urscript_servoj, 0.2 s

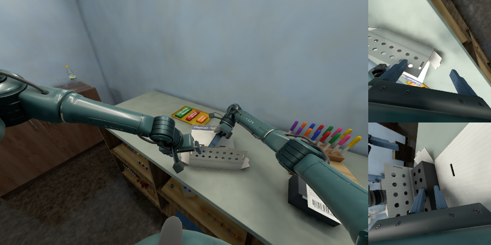R joints 65 25 -58 44 -73 106 -49, 514 -166 56, -46 61 -65, 75 -13 -65, 23. L joints 107 18 -115 110 -108 49 -85, 447 -35 107, 36 -32 -88, 17 95 -27, 108. Torso joints 369. Base. Head -4 36. Camera 115 -6 494, 81 -6 -58, -8 -100 0
servoj([1.1378, 0.4400, -1.0166, 0.7724, -1.2795, 1.8518, -0.8499]) # right
rq_move(201) # right
servoj([1.8666, 0.3086, -2.0008, 1.9272, -1.8806, 0.8593, -1.4820]) # left
rq_move(6) # left
set_torso([0.369])
set_base([0.000, 0.000, 0.0000])
set_head([-0.0777, 0.6212])

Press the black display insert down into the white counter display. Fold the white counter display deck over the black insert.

servoj([1.1208, 0.4417, -1.0266, 0.7842, -1.2967, 1.8310, -0.8548]) # right
rq_move(204) # right
servoj([1.8211, 0.3270, -2.0076, 1.8393, -1.8211, 0.7609, -1.5775]) # left
set_base([0.000, 0.000, -0.0004])
set_head([-0.0782, 0.6196])
